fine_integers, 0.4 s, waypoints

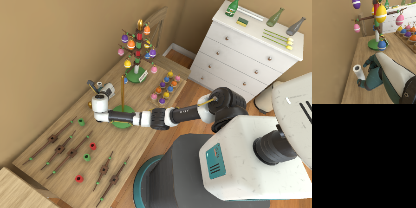R 527 -503 64, 51 -52 -68, -71 -70 0, 27, tips 15 18 124, 15 76 125, 6 43 74, -10 40 66, -21 39 60. Base. Camera 342 104 904, -15 -52 -84, -99 2 16
52744,-50296,6410,24289,-10103,10514,2731,1479,1763,12409,1499,7645,12511,587,4344,7441,-985,4000,6629,-2143,3906,5993,0,0,0

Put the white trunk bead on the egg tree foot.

53623,-51247,5249,24304,-10098,10529,2770,1424,1709,12422,1564,7645,12513,583,4349,7376,-986,4003,6633,-2125,3905,6003,2,4,1
